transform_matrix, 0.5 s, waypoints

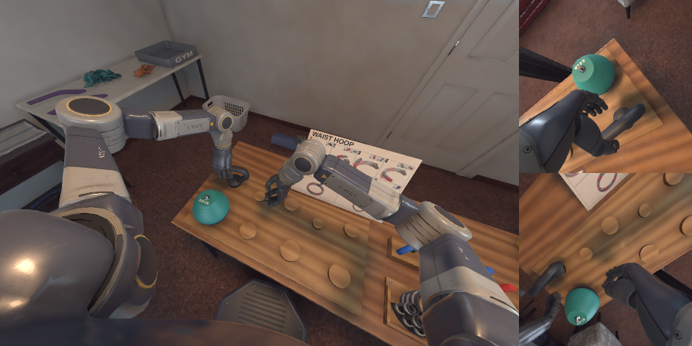R 430 107 237, -1 87 -50, 4 -50 -87, 13, tips 23 78 101, 21 105 124, 4 106 125, -13 106 122, -28 104 102. L 545 283 172, 49 -8 -87, 86 -13 50, 62, tips 15 -9 124, 21 -85 125, 4 -86 125, -12 -87 122, -27 -88 109. Base. Camera 108 21 736, 60 16 -78, 26 -97 0
right matrix: 0.999 0.041 -0.013 0.430 0.032 -0.497 0.867 0.107 0.029 -0.867 -0.497 0.237; gripper: 0.013; thumb: 0.023 0.078 0.101; index: 0.021 0.105 0.124; middle: 0.004 0.106 0.125; ring: -0.013 0.106 0.122; little: -0.028 0.104 0.102
left matrix: 0.155 0.857 0.492 0.545 0.988 -0.135 -0.076 0.283 0.001 0.498 -0.867 0.172; gripper: 0.062; thumb: 0.015 -0.009 0.124; index: 0.021 -0.085 0.125; middle: 0.004 -0.086 0.125; ring: -0.012 -0.087 0.122; little: -0.027 -0.088 0.109
base: 0.000 0.000 0.000

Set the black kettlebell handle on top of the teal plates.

right matrix: 0.999 0.040 -0.014 0.430 0.032 -0.497 0.867 0.107 0.028 -0.867 -0.497 0.236; thumb: 0.023 0.077 0.101; ring: -0.012 0.107 0.121
left matrix: 0.155 0.857 0.491 0.553 0.988 -0.135 -0.077 0.281 0.000 0.497 -0.868 0.157; gripper: 0.053; thumb: 0.015 -0.014 0.124; index: 0.021 -0.080 0.125; middle: 0.004 -0.081 0.125; ring: -0.012 -0.083 0.122; little: -0.027 -0.082 0.109
